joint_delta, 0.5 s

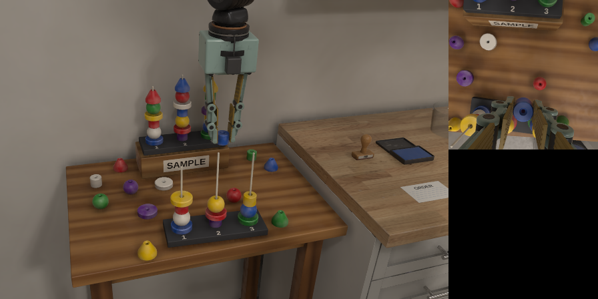R joints -29 42 97 0 40 34, 746 396 231, 2 0 -100, -7 -100 0, 31. Torso joints 253. Base. Camera -197 729 720, 83 -30 -47, -31 -95 5

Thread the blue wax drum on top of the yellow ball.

R445449558505503551495 B500500500
